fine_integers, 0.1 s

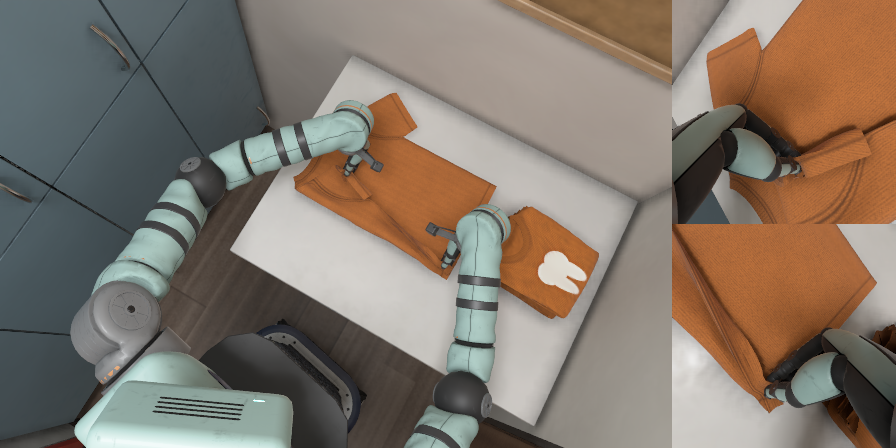R 542 -73 23, -60 -13 -79, 77 15 -61, 0, tips 13 30 105, 18 42 105, 4 40 105. L 559 208 25, -51 -10 -85, -84 -17 52, 0, tips 11 -32 105, 17 -41 105, 3 -41 105. Base. Camera 248 -25 1146, 17 15 -97, 66 -75 0
54207,-7320,2257,-16788,-20366,7081,0,1316,3046,10527,1795,4226,10549,425,4045,10503,55919,20815,2528,20704,-16992,-4840,0,1121,-3235,10513,1749,-4056,10499,269,-4068,10495,0,0,0

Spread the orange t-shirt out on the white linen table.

54200,-7327,2257,-16786,-20370,7085,0,1789,6683,8517,1517,2032,9348,417,2912,9812,55389,20702,2542,20700,-16985,-4847,0,1709,-6770,8545,1535,-1909,9313,448,-3099,9888,-14,15,2
